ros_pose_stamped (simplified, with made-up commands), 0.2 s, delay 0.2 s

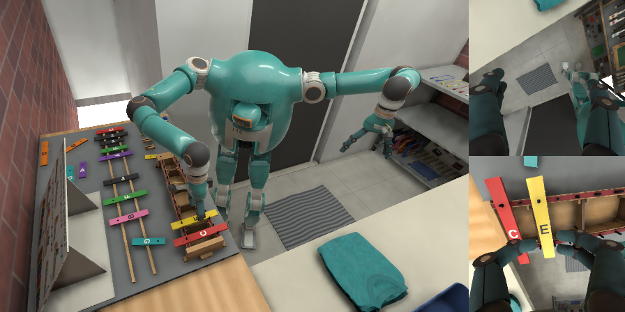R 554 -140 927, 1 -1 -100, -91 -41 -1, 27, tips 0 -23 129, 12 21 131, -12 21 131. L 339 402 1081, 0 0 -100, 0 -100 0, 126, tips 0 75 145, 12 -74 147, -12 -74 147. Base. Camera 1109 -26 1646, -76 -2 -65, -9 99 8
right_pose: {position: {x: 0.5539, y: -0.1405, z: 0.9265}, orientation: {x: -0.838, y: 0.545, z: -0.007, w: 0.000}}
right_gripper: {position: 0.0268}
right_thumb: {thumb_x: 0.0000, thumb_y: -0.0226, thumb_z: 0.1293}
right_index: {index_x: 0.0115, index_y: 0.0212, index_z: 0.1312}
right_middle: {middle_x: -0.0115, middle_y: 0.0214, middle_z: 0.1308}
left_pose: {position: {x: 0.3395, y: 0.4021, z: 1.0806}, orientation: {x: 1.000, y: 0.001, z: 0.000, w: 0.000}}
left_gripper: {position: 0.1261}
left_thumb: {thumb_x: 0.0000, thumb_y: 0.0751, thumb_z: 0.1454}
left_index: {index_x: 0.0115, index_y: -0.0741, index_z: 0.1465}
left_middle: {middle_x: -0.0115, middle_y: -0.0741, middle_z: 0.1465}
base: {forward: 0.0000, left: 0.0000, turn_left: 0.000}

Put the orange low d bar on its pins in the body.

right_pose: {position: {x: 0.5270, y: -0.2042, z: 0.9370}, orientation: {x: -0.732, y: 0.681, z: 0.014, w: 0.018}}
right_thumb: {thumb_x: 0.0000, thumb_y: -0.0233, thumb_z: 0.1294}
right_index: {index_x: 0.0115, index_y: 0.0207, index_z: 0.1311}
right_middle: {middle_x: -0.0115, middle_y: 0.0208, middle_z: 0.1307}
left_pose: {position: {x: 0.3395, y: 0.4021, z: 1.0803}, orientation: {x: 1.000, y: 0.001, z: -0.001, w: 0.000}}
base: {forward: 0.0002, left: 0.0001, turn_left: 0.000}
